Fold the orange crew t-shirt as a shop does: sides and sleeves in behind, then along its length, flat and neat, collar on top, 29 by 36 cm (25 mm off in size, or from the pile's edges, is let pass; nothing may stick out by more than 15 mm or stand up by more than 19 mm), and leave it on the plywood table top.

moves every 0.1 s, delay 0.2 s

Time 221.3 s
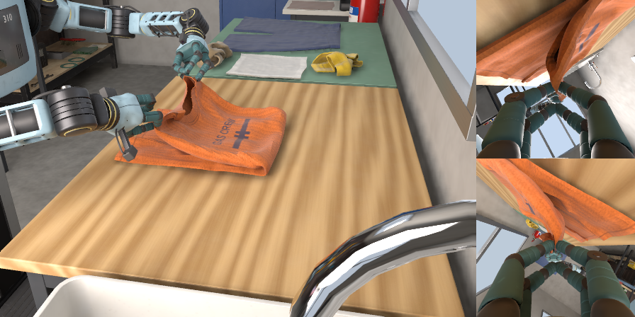C528 R449597478543539581419557516000t519492629i519507628m481505628r481495628e351583416 L466597545501539408581445478000t519509629i519493628m481495628r481505628e403583641

R487514503491498486500 L486514502503502483500
R489514503491498486500 L487514502503502483500
R490514503490498486500 L488514502503503483500
R490514502491497487500 L489514502503503484500
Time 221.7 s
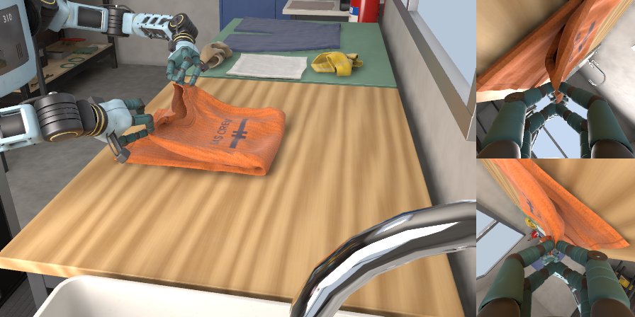C528 R445602479548540578429570507000t519492629i519507628m481505628r481495628e345583414 L461602546508541409567431475000t519509629i519494628m481495628r481505628e398583645

R491513502491497488500 L490514502503503484500
R492512502492497489500 L492513502503503486500
R492511502492498490500 L493512501503503487500
R493510501493498491500 L494510501503502488500
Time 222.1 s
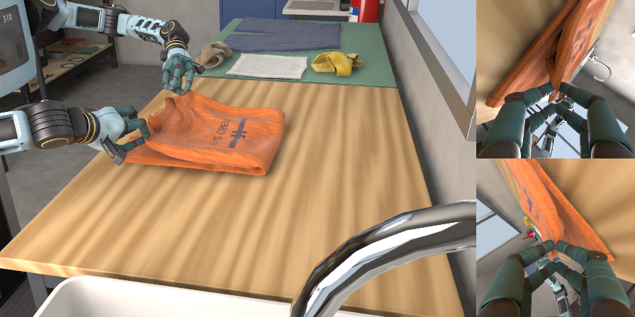C528 R443607480551542575440580496000t519492629i519507628m481505628r481495628e342583414 L458607546512541410552420470000t519509629i519494628m481495628r481505628e395583648

R494509501494498492500 L494509501503502490500
hold
L497503501
R499500500499500499500 L499501501500500499500
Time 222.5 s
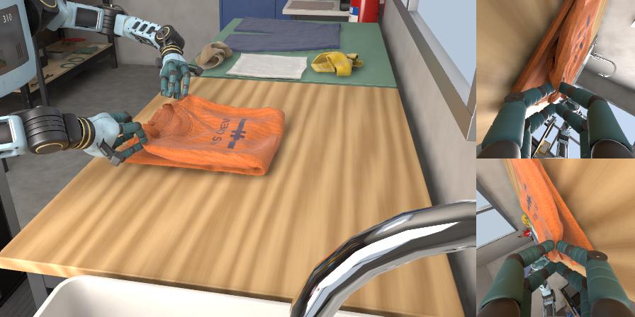C528 R441611480554542573448585489000t519492629i519507628m481505628r481495628e339583413 L457610547515542411541415467000t519509629i519494628m481495628r481505628e393583649

hold
L499499500
hold
hold
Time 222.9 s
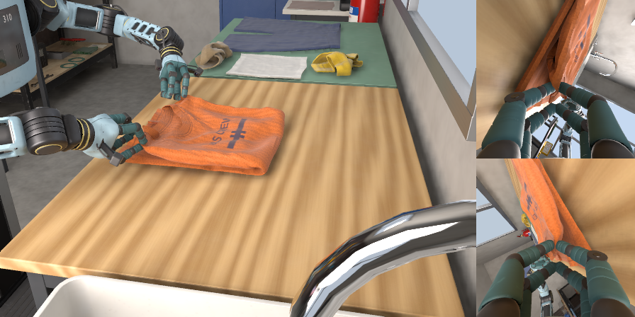C528 R441611480554542573449585488000t519492629i519507628m481505628r481495628e339583413 L456611547515542411540415467000t519509629i519494628m481495628r481505628e393583649

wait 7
R497500500499499498500 L497500501500500498500
R495501500498499496500 L494500502500501497500
R493501500497499494500 L492500502501501495500
R492502500497498494500 L491501502501501494500
R492504500496498493500 L491503502501502493500
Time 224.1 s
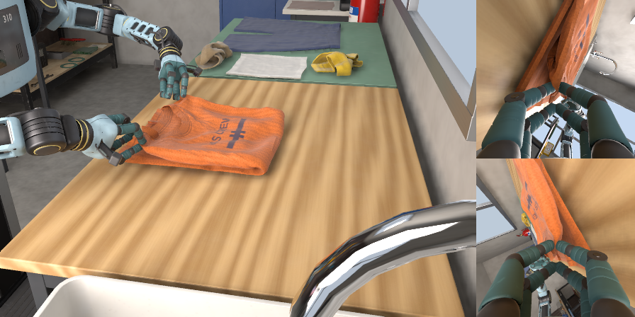C528 R440611480555542572452587486000t519492629i519507628m481505628r481495628e338582413 L455611547516542411538414466000t519509629i519494628m481495628r481505628e392582650

R493505500496497493500 L491504503501503492500
R493506501496497493500 L492506503501503491500
R494506501496498493500 L493507502501503491500
R495506500496498494500 L494507501501502492500
